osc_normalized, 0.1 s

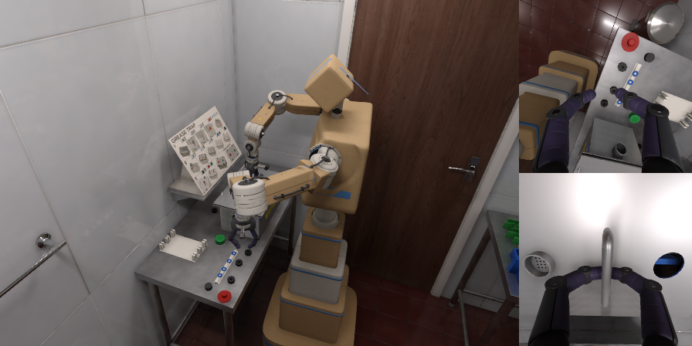R 383 -66 203, 0 0 -100, 9 100 0, 0, tips 0 -5 131, 0 5 132. L 276 359 226, 0 0 -100, 95 33 0, 28, tips 0 23 146, 0 -22 147. Base. Camera -60 1221 1173, 25 -80 -55, -95 -30 0

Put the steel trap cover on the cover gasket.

[0.000, 0.000, 0.000, 0.000, 0.000, 0.000, 1.00, 0.000, -0.075, 0.044, 0.000, 0.094, 0.069, 0.055, -0.004, -0.025, 0.000, 0.000, 0.000, 0.47, 0.000, 0.000, 0.000, 0.000, 0.000, 0.000, 0.000, 0.000, 0.000]
